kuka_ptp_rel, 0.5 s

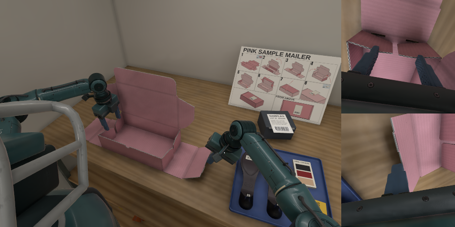R joints 93 49 -91 92 111 -75 41, 497 -177 55, -1 42 -91, 1 91 42, 0. L joints 108 52 -103 93 100 -89 -51, 496 284 86, 4 0 -100, 100 -1 4, 72. Torso joints 300. Base. Camera 22 -297 695, 66 38 -64, 45 -89 -6

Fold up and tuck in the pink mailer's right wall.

R: PTP_REL {A1 -4.20, A2 -2.18, A3 -0.17, A4 0.39, A5 3.06, A6 9.40, A7 -0.96}
L: PTP_REL {A1 -0.03, A2 -0.10, A3 0.00, A4 -0.20, A5 0.04, A6 -0.03, A7 -0.10}
L: GRIP(71.9)
